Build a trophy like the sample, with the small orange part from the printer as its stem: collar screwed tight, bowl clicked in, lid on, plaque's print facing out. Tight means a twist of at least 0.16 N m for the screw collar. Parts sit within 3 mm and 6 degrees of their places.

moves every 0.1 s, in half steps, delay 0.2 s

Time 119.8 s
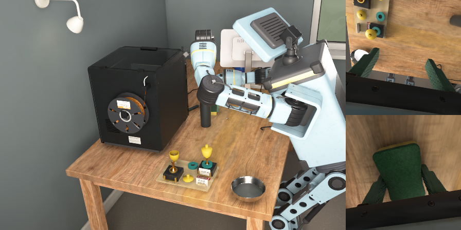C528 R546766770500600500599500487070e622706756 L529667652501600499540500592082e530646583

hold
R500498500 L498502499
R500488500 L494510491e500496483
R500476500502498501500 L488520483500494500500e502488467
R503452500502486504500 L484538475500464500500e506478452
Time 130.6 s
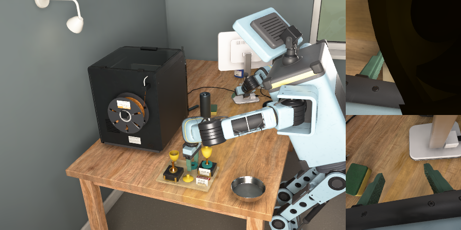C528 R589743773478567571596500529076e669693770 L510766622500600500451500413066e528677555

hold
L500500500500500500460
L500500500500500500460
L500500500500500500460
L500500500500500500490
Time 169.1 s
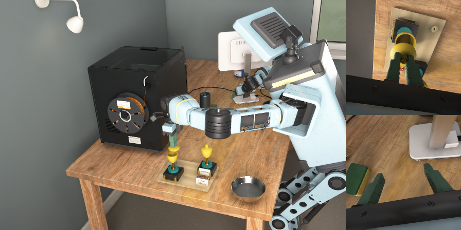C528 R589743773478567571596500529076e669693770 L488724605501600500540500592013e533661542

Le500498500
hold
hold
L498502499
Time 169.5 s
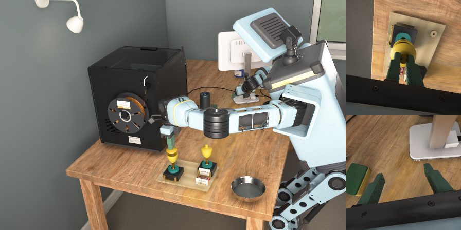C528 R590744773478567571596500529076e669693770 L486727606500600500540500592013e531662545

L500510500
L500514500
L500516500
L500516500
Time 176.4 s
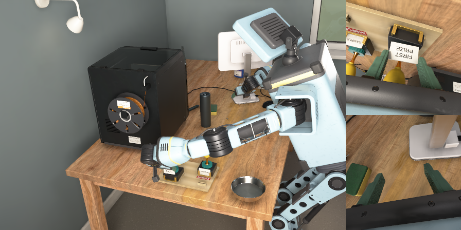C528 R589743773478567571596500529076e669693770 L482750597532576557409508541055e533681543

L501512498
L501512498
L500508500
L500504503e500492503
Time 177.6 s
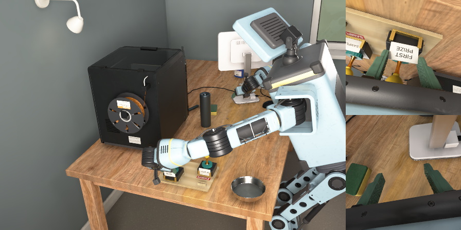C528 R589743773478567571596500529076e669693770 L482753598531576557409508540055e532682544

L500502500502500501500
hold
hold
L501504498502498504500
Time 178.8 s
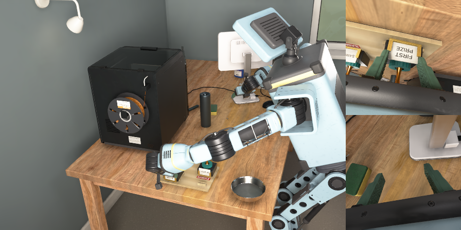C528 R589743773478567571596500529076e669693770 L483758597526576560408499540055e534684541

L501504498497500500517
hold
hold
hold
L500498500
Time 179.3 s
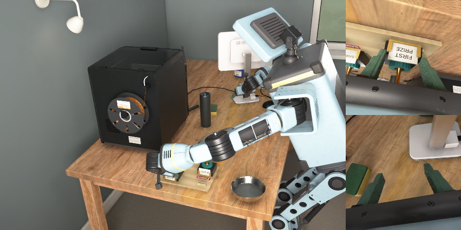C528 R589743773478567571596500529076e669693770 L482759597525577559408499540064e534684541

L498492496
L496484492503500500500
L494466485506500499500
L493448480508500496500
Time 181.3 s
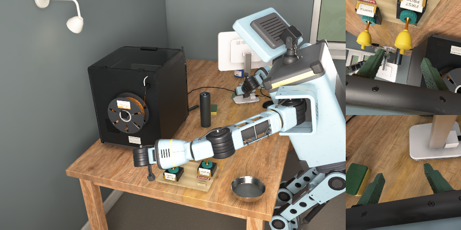C528 R589743773478567571596500529076e669693770 L478725587534553577409500541072e534679538

hold
hold
hold
hold
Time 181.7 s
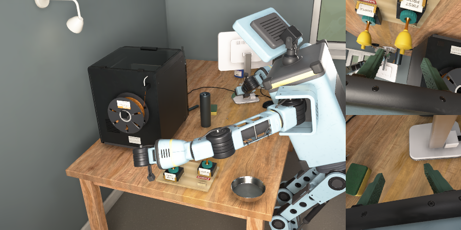C528 R589743773478567571596500529076e669693770 L478725587534553577409500541072e534679538

done
